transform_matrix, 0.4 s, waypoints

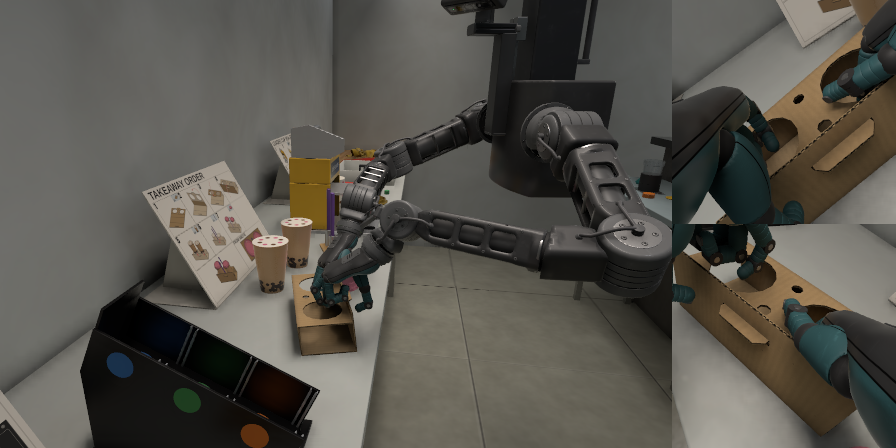R 491 244 790, -27 22 -94, 85 51 -13, 0, tips 54 105 72, 21 103 125, 0 87 123, -12 102 123. L 505 371 818, 5 0 -100, -100 2 -5, 33, tips 15 -11 112, 16 -74 107, 7 -43 68, -10 -40 60. Camera 515 1174 1246, 0 -96 -30, -100 0 0
right matrix: -0.449 0.852 -0.271 0.491 0.832 0.509 0.222 0.244 0.327 -0.126 -0.936 0.790; gripper: 0.000; thumb: 0.054 0.105 0.072; index: 0.021 0.103 0.125; middle: 0.000 0.087 0.123; ring: -0.012 0.102 0.123
left matrix: -0.023 -0.998 0.052 0.505 -1.000 0.024 0.002 0.371 -0.003 -0.052 -0.999 0.818; gripper: 0.033; thumb: 0.015 -0.011 0.112; index: 0.016 -0.074 0.107; middle: 0.007 -0.043 0.068; ring: -0.010 -0.040 0.060

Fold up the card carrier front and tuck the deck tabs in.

right matrix: -0.428 0.844 -0.325 0.483 0.837 0.505 0.209 0.240 0.341 -0.182 -0.922 0.775; thumb: 0.055 0.105 0.073; middle: 0.000 0.089 0.122; ring: -0.015 0.099 0.121
left matrix: -0.082 -0.958 0.275 0.502 -0.997 0.080 -0.020 0.355 -0.003 -0.275 -0.961 0.823; gripper: 0.028; thumb: 0.016 -0.017 0.107; index: 0.016 -0.077 0.107; middle: 0.006 -0.043 0.074; ring: -0.010 -0.040 0.065
